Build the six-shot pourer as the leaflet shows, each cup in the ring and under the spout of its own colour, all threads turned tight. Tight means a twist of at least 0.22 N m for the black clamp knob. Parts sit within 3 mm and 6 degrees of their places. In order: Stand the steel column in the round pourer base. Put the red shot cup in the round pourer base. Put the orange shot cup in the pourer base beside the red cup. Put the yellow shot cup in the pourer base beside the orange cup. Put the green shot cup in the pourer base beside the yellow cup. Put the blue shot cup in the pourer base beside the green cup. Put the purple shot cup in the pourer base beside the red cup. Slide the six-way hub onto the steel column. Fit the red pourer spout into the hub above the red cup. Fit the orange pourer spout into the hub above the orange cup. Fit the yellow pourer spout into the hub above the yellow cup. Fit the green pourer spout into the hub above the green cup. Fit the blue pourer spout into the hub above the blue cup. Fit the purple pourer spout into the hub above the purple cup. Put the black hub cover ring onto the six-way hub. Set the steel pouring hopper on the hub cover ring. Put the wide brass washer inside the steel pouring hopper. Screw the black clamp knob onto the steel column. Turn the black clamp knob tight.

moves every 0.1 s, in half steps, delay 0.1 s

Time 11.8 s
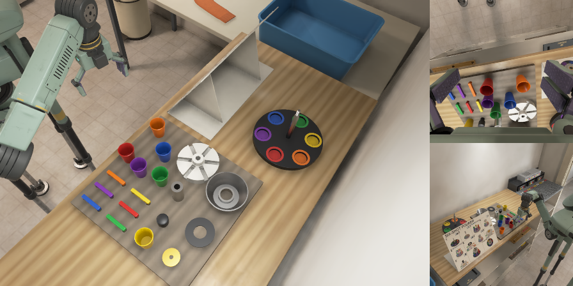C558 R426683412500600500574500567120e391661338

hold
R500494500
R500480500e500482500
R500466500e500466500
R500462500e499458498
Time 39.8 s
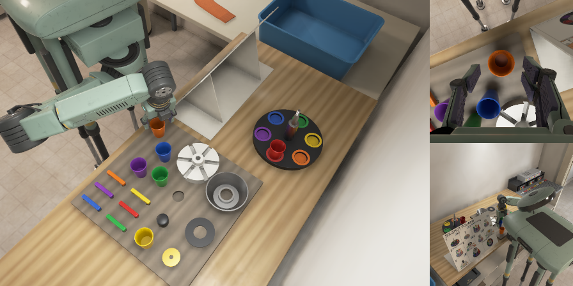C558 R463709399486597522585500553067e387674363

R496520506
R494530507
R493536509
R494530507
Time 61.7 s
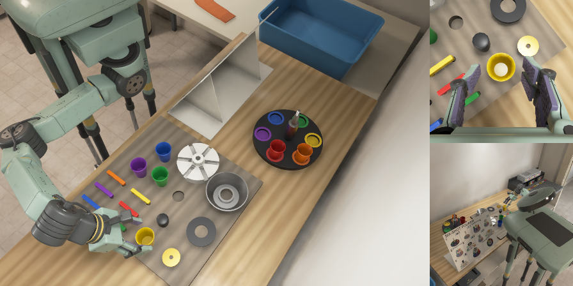C558 R459712310544589514531500405066e378692365

R502484499490500530500
R500488500493500520500
R498494501496500510500
R500498500
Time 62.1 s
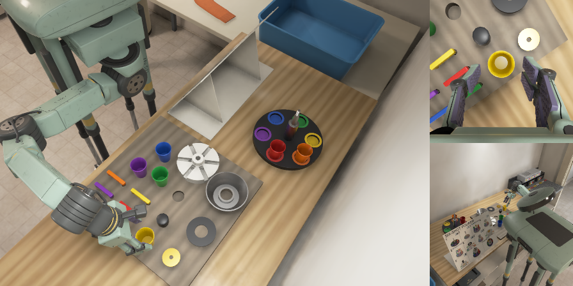C558 R459709310529595509531499405066e382684364

hold
hold
R504510500
R508522503
R510532504
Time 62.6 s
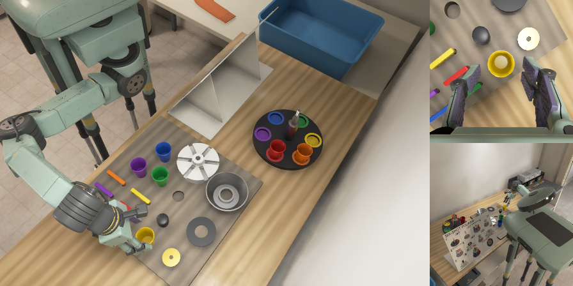C558 R460710310529595509531499405066e382685364

R510536504
R510530503
R507520501502500499474
R503512501
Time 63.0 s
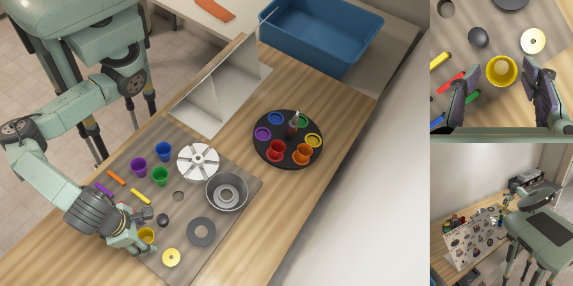C558 R462717311529595509531499405066e382688363

R501506502
R500502500
hold
hold
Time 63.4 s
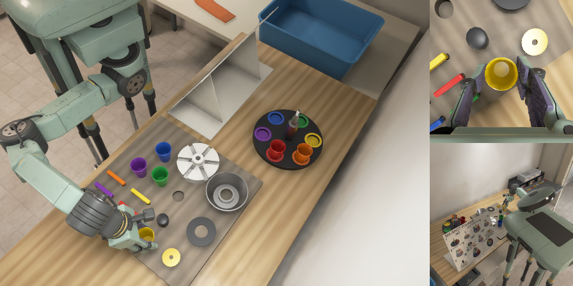C558 R462718311530595510531500405046e381688363

hold
R500488500498500501493
R503472501498498501500
R509446505500496500500
R520428512500492500500
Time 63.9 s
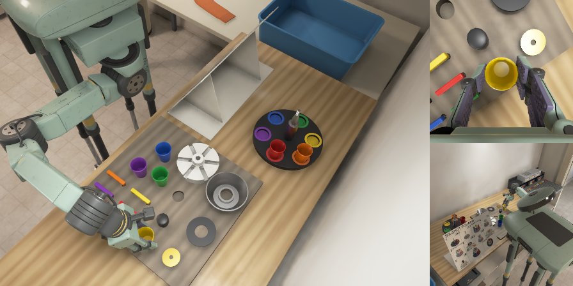C558 R463713312529595510532500405046e383685363

R539420523501488502500
R561424534500486500500
R578442544500486500500e550458484
R587462549500486500500e550466484
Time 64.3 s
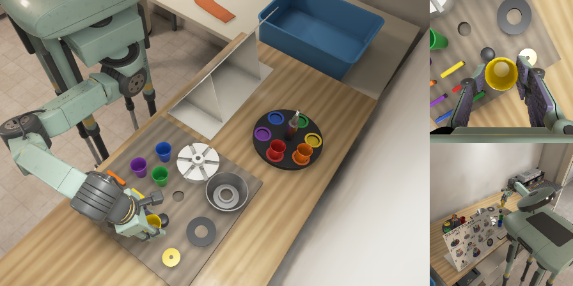C558 R472699317528595512540500408046e392676360

R591478554502486499500
R595488555502484499500
R595498555500486500500
R596502556500486500500
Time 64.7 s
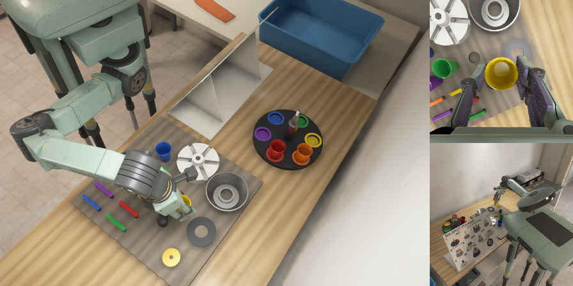C558 R492694328526595515550500413046e404672356

R592504553499486498500
R595504555501484497500
R595506555499484498500
R595506555500486500504
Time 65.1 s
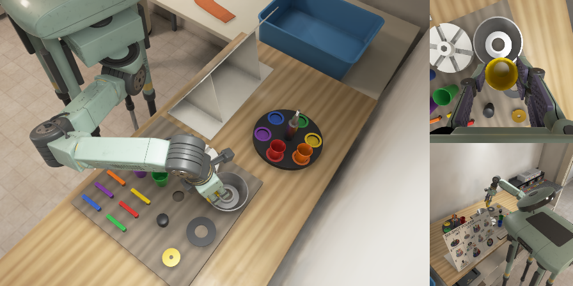C558 R514695341524595518560500420046e418671352

R595504555500486500500
R595504555501486497500
R595506555499486498500
R596506556499486498500
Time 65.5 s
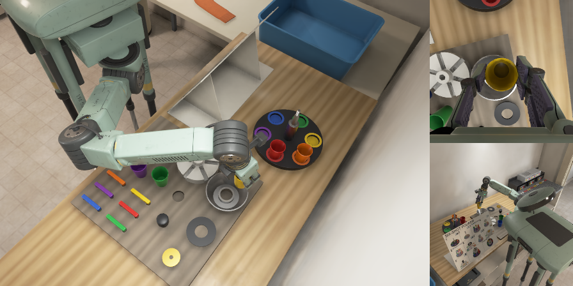C558 R534697352522595521568501426046e437670351

R595504555499486498500
R592506553499486498500
R592506553499486498500
R595506555500486500500
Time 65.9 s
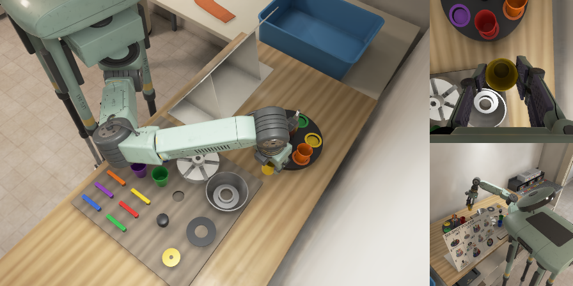C558 R551698362520595523574501433046e457670355

R595504555500486500500
R594504557499486498500
R593504560499486498500
R588506564499486498500
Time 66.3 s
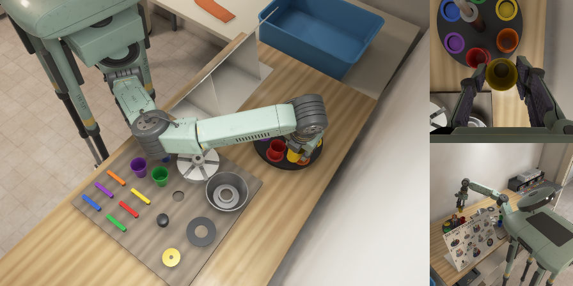C558 R571699374517595525581501441046e478670364

R580506571499486498500
R570506578499486498500
R553510580499486498500
R538516578499490498500
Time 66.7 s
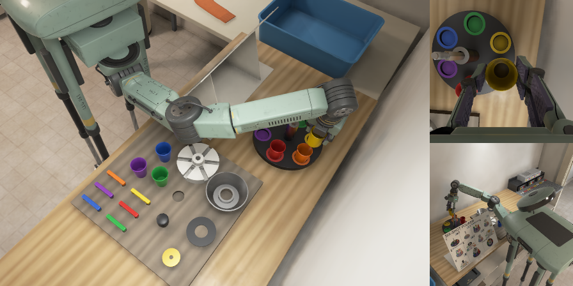C558 R587700389514595527587501450046e494671376

R522520554499494498500
R509520529
R504514509
hold
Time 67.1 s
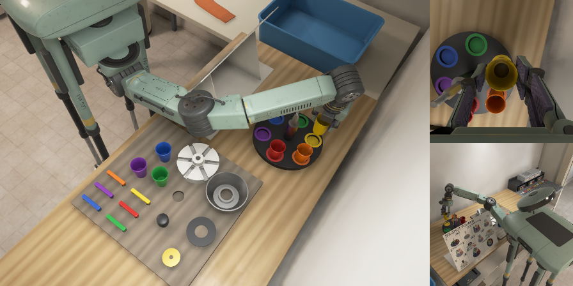C558 R591704399514595527589500454046e496673378

hold
hold
R499510498
R499522498502500499500
R499542496
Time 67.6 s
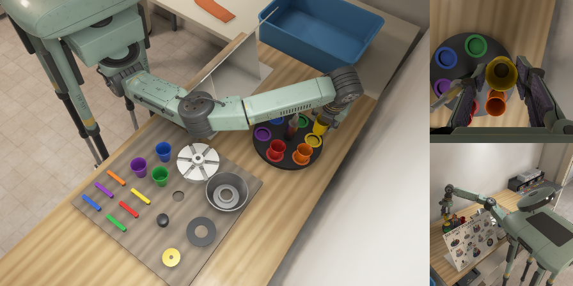C558 R591706399514595527589500454046e496674377

R499552498502500499500
R500550500
R500540500
R499528498
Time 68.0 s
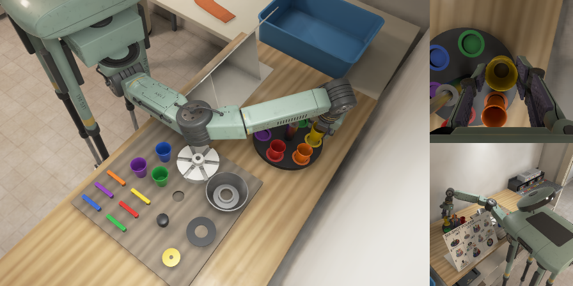C558 R591715399515595528589500454046e495679373

R499520498500500500514
R500512500
hold
R500502500
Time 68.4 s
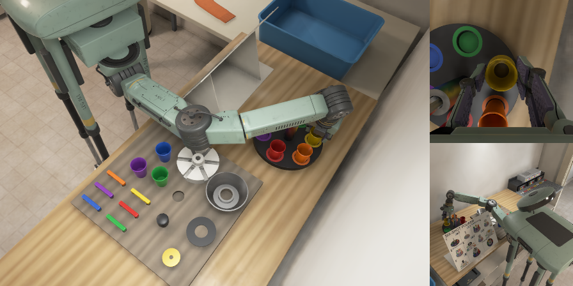C558 R591719399515595528589500454054e494680373

hold
hold
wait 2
R499488496
R496474491
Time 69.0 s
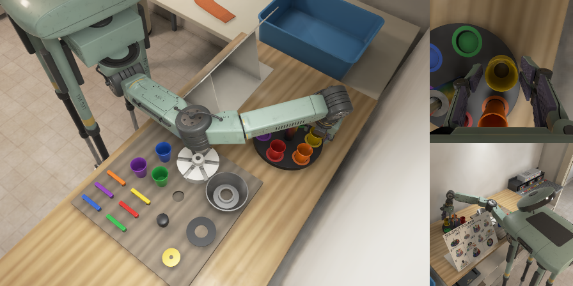C558 R591719399514595528589500454060e494680373

R490454480500504500500
R481444469500510500506
R466452447500522500500e455466475
R452470429498530501500
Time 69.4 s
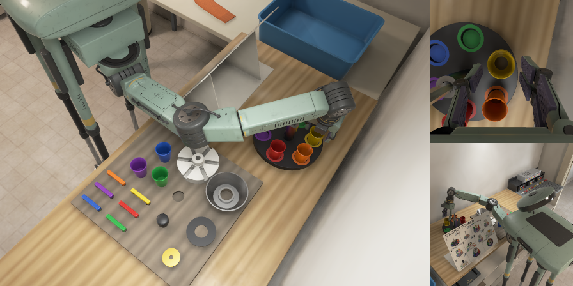C558 R588710394516595528586500449061e490675370

R435488423498536501500
R423498436500536500500
R411502450501538502500
R405500463499538503500
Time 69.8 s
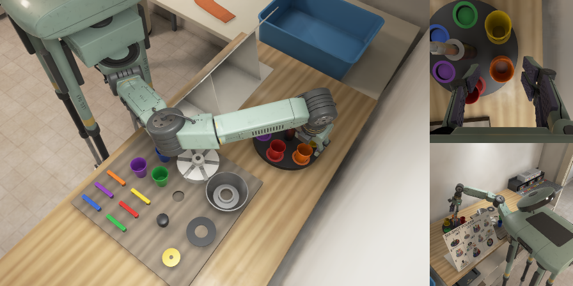C558 R574707379523595522570500429066e470671359

R402500470499538503500
R400502477501536502500e393496470
R397502479501536502500e396510473
R396502481501538502500e396506481
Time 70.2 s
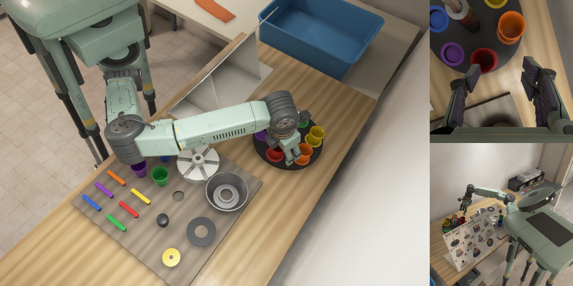C558 R553708373527595514548499412066e446670352

R398500483500538504500
R400500482500536504500
R397502481501536504500
R398502483501536502500e403520504
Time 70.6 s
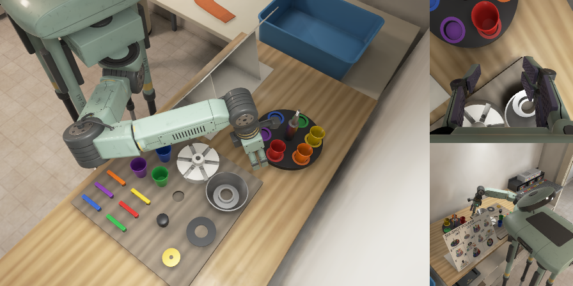C558 R532708370528596506523499403066e424667353

R396502481501538502500e406528507
R396502481501538504500e402516518
R397500481501538504500e402502530
R398500483501538504500e403500539
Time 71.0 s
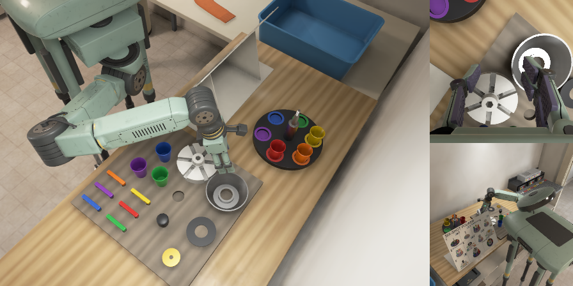C558 R507708365528596497492500400066e403671357

R397502481501536504500
R397500481501536504500
R397500481501538502500
R398500483501538502500
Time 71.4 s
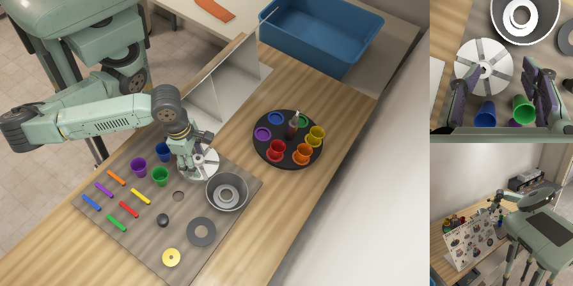C558 R489708362526596491468500405066e383672367

R407502483501532504500
R421502484501526504500
R439500488501518502500
R456500492501510502500
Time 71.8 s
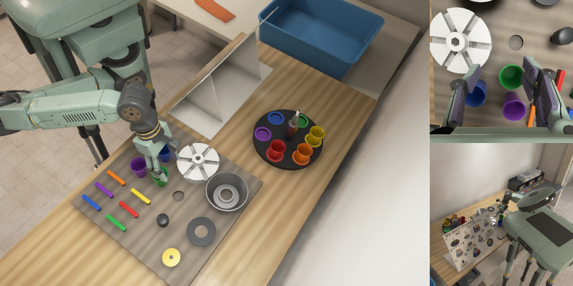C558 R470709359523596486448500414066e369675378

R477500496
R493500499
hold
hold
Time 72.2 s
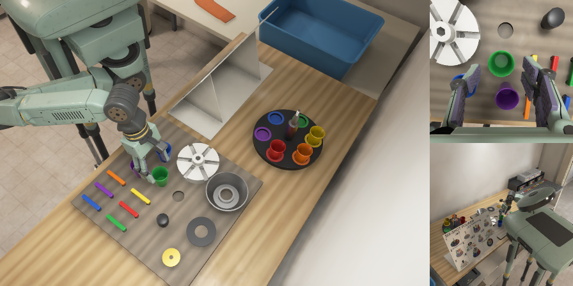C558 R466709358522597486446500416066e367676380

R504510499
R505522496
R507532495
R507538495
R507532497
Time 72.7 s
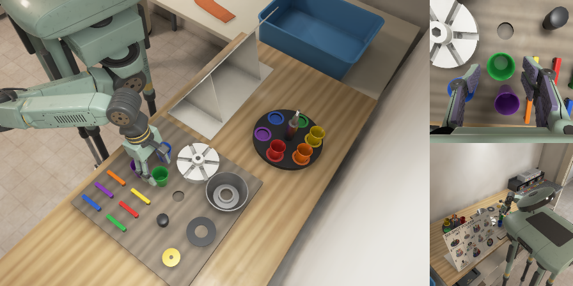C558 R467714358521597486446500416066e368678379

R506522498500500500474
R504512499
hold
hold
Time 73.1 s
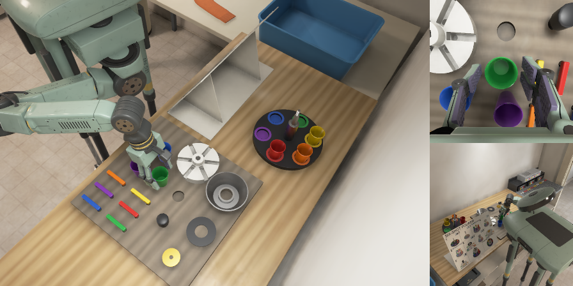C558 R468718357521597486446500416053e368679378

R500500500
hold
hold
R500500500500500500493
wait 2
R500488500
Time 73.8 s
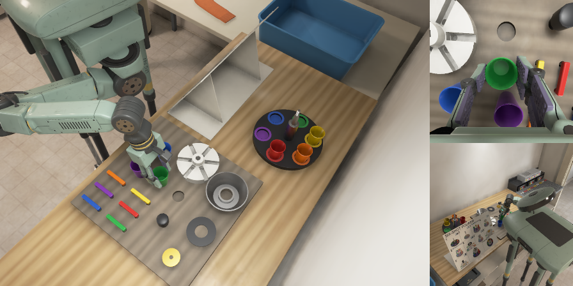C558 R468718357521597486446500416046e368679378

R503470501
R512444504
R529428508500498500500
R558428520500496500500
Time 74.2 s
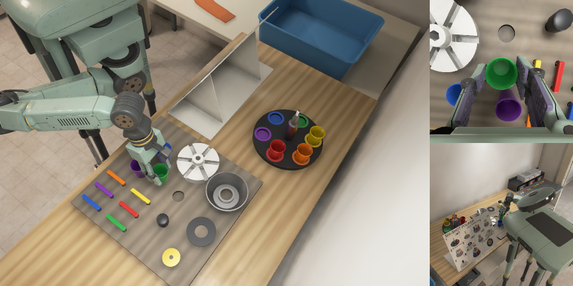C558 R470710358521597486446500416046e371673377

R583444529500496500500
R598468534500496500500e589460447
R605486537499496498500e602486433
R606498539499496498500e612506429
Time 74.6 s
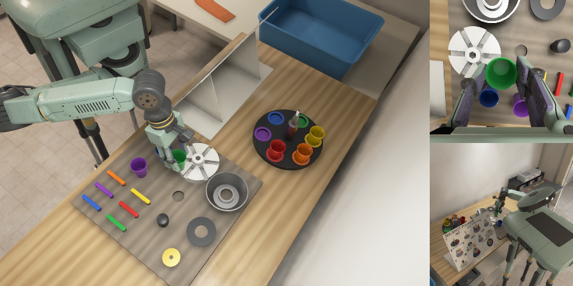C558 R487700364521597487449499414046e390664366

R606502544499496498500e616502441
R604504551499496498500e620508450
R600504557499496498500e616496467
R592506564501494497500e615500475
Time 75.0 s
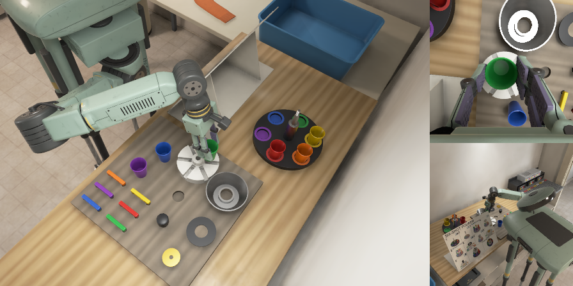C558 R509700373522597487451499413046e415664356

R588504570e616500484
R584506576499496498500e614498493
R579504580499496498500e618506500
R577504584499494498500e616504510
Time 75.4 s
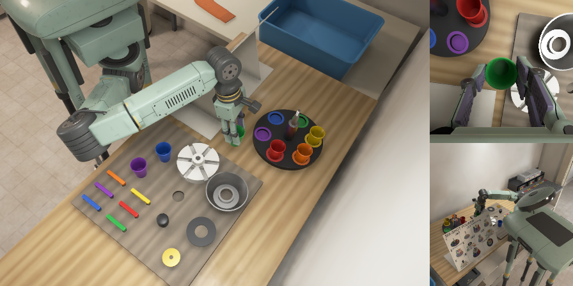C558 R529701391522597488454499411046e440664354

R577504584e606490522
R576504582502496499500e608498528
R580504582502496499500e614512532
R585506572499496498500e606510539
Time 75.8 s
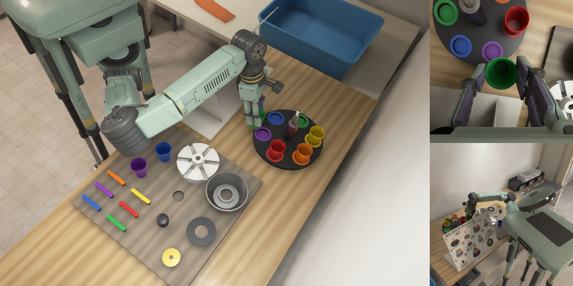C558 R544702406522597489457500410046e464664359

R594504563499494498500
R600504546
R606504529501496497500
R607504513501496497500
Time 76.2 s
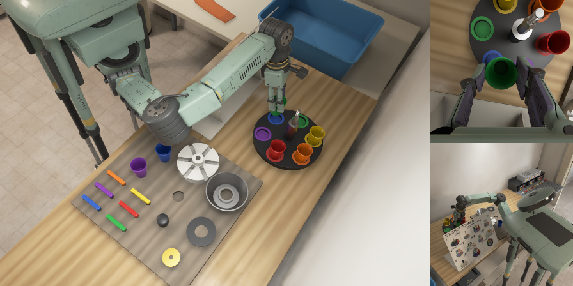C558 R563703418522597489459499409046e484664370

R598502502499496498500
R571502495
R544502491
R520500492
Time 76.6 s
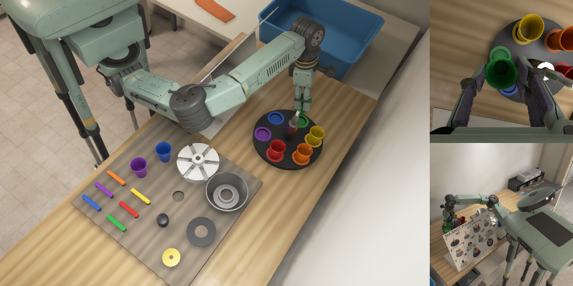C558 R582704419523597490461499408046e494666379

hold
hold
hold
R500510500
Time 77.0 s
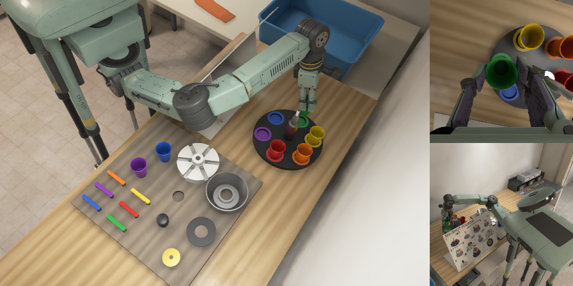C558 R583704418523597490461500408046e494666379

R498522501
R497542499
R499556498
R499556498
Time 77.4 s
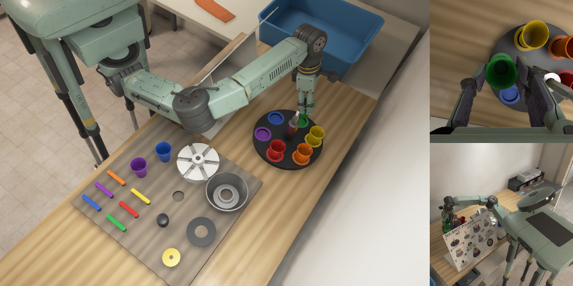C558 R582711418523597490461499408046e494669377

R500542500
R498528501
R498520501502500499514
R499512498
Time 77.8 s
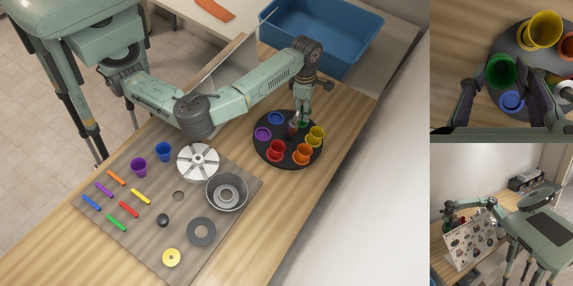C558 R582719418524597490461500408049e493672375

R500506500
hold
hold
hold
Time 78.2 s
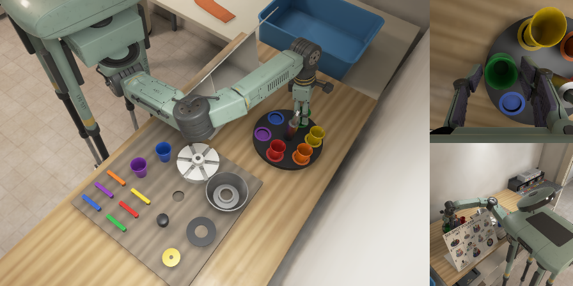C558 R582719418524597490461500408060e493673375

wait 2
R498488501
R493472503
R483448505498498501500
R469430508499496503506
R446432511501492504500
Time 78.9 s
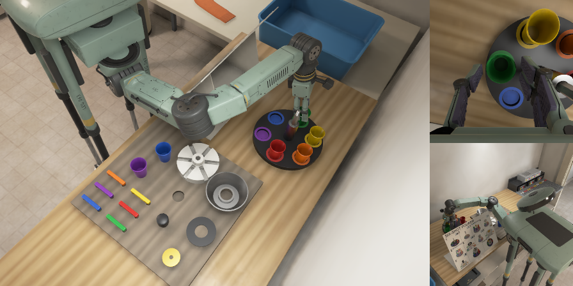C558 R580712419524597490462500407061e491668375

R424448509502490506500e459482473
R406476497502488506500
R397496485503486507500
R396508462503486507500
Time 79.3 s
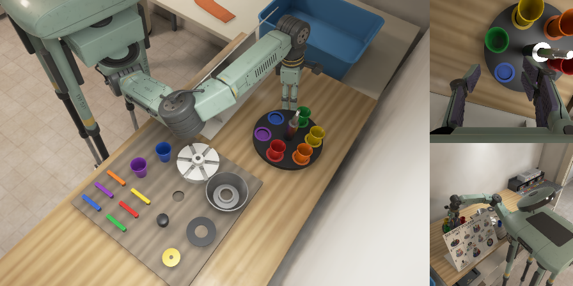C558 R563703420522597493469500405066e480665367

R405508445503488507500
R412508432502488510500
R416506424502486510500e419532453
R420508418502486510500
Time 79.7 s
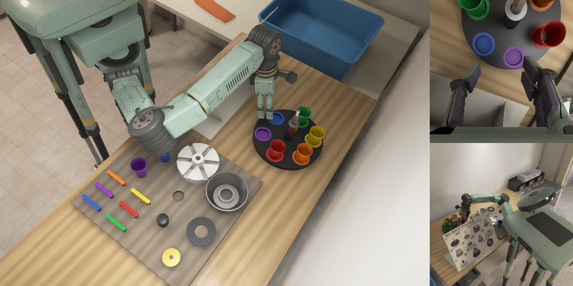C558 R544704408517598496478500402066e462670356

R422508419501488508500
R422508419501488508500e398504476
R422506417501488508500e396502483
R418506419501486508500e394494493
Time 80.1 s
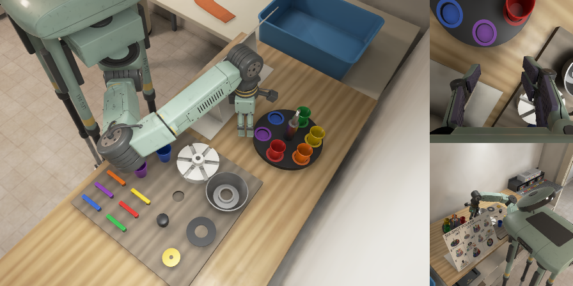C558 R526705389513599499489500401066e442673351

R415506428501486508500e396496499
R407506440499488509500e398500504
R399506452499488509500e391494513
R392508468499486509500e390496520
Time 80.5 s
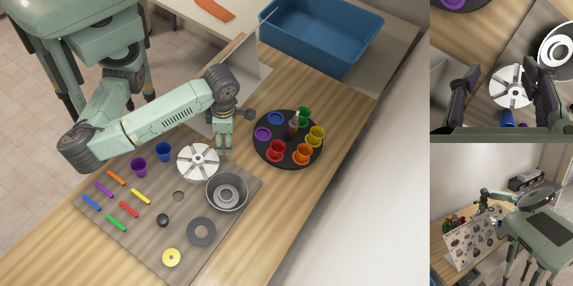C558 R507707377508600500498500400066e420673351

R390506484499486509500e389492529
R390506501501488508500e395492538
R392504511500488506500e393484549
R399504517500488506500e400488553
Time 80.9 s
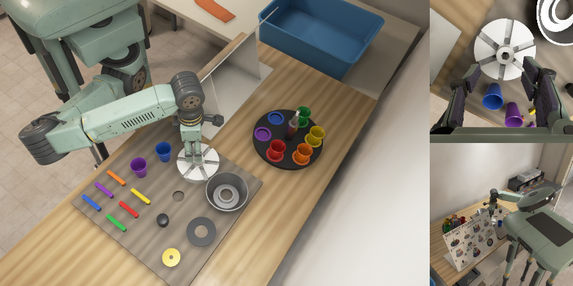C558 R486708375504600500506500400066e396671359

R410504517500490506500e419502545
R434504512500494506500e445510530
R460502507e463500526
R483502505e481490518
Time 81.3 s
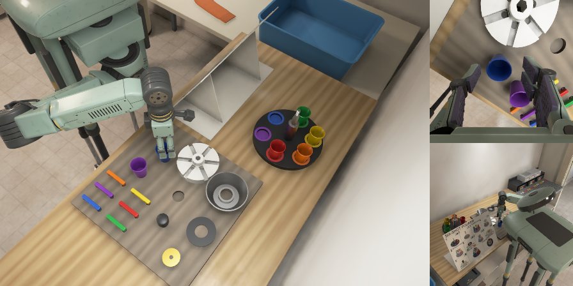C558 R469708378501600500513500401066e383672367

R494500502
hold
hold
R500512500
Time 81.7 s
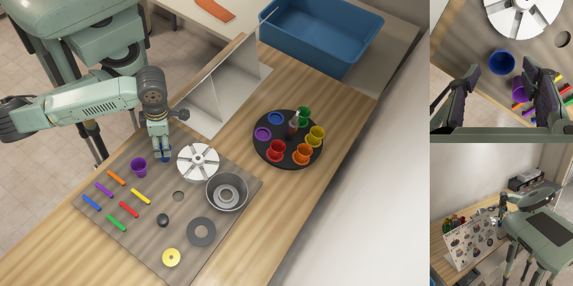C558 R468708378500600500513500401066e382671368

R500524500
R502536499
R502538499
R500532500
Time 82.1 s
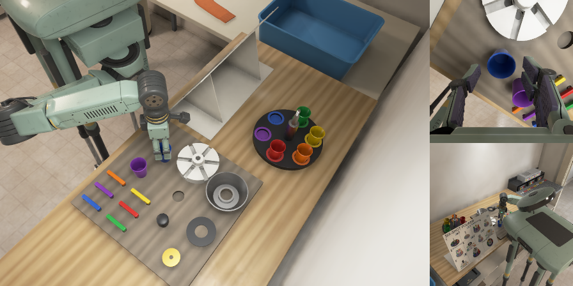C558 R469714378500600500513500401066e381674367

R500522500500500500474
R500512500
R500506500
hold
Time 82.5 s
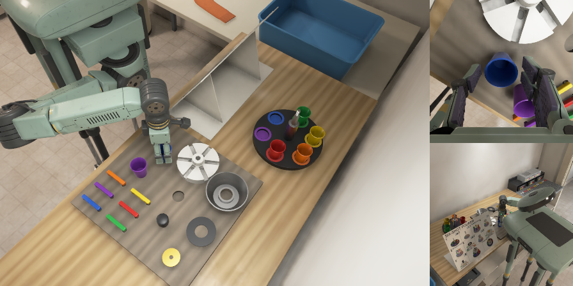C558 R469718378500600500513500401058e381675367

hold
hold
hold
R500500500500500500492
hold
